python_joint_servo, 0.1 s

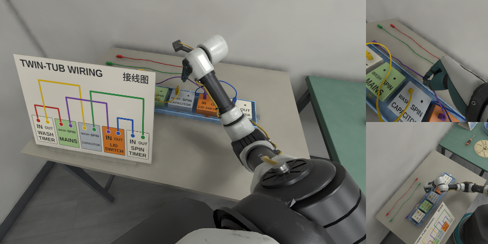R joints 26 33 105 26 -87 43, 551 -389 94, 15 26 -95, 86 -51 0, 0, tips 11 41 124, 17 50 125, 6 44 64, -10 41 57, -21 41 52. Torso joints 315. Base. Camera 81 -49 557, 49 -36 -80, -56 -83 3
arm.servo_j([0.458, 0.578, 1.838, 0.449, -1.514, 0.759])
arm.gripper.move(0.000)
arm.move_thumb(0.011, 0.041, 0.124)
arm.move_index(0.017, 0.050, 0.125)
arm.move_middle(0.006, 0.044, 0.064)
arm.move_ring(-0.010, 0.041, 0.057)
arm.move_little(-0.021, 0.041, 0.052)
torso.move(0.315)
base.move(0.000, 0.000, 0.000)

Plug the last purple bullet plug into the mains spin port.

arm.servo_j([0.574, 0.470, 1.669, 0.359, -1.475, 0.660])
arm.move_thumb(0.016, 0.056, 0.119)
arm.move_index(0.019, 0.038, 0.120)
arm.move_middle(0.006, 0.045, 0.062)
arm.move_ring(-0.011, 0.042, 0.056)
arm.move_little(-0.021, 0.041, 0.051)
base.move(0.000, 0.000, 0.001)
